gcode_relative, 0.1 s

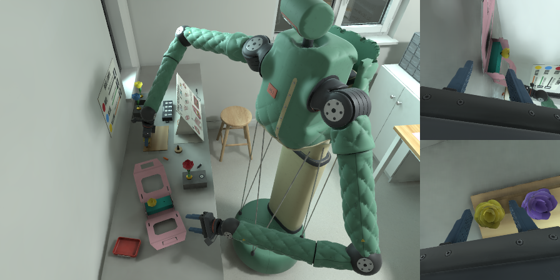R 592 -597 61, 18 -9 -98, -45 -89 0, 67. L 631 47 74, 60 -73 -33, -8 -46 88, 60. Base. Camera 883 675 1244, -36 -62 -69, -86 51 -1

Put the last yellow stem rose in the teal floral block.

T1 G91 G1 X0.0 Y0.1 Z-0.4 A-0.3 B-0.1 C0.0 S43.6
